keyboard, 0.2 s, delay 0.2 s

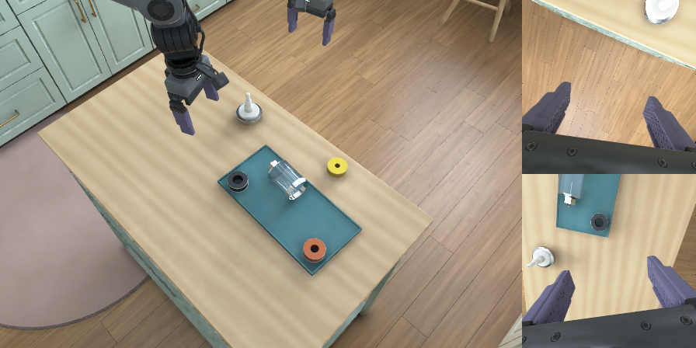R -152 729 624, 7 100 -3, -44 0 -90, 94. L 106 803 952, -1 100 -8, -83 3 56, 94. Base. Camera 1036, -2 84 54, 100 3 0

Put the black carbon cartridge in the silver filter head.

B 11 -20 1.0
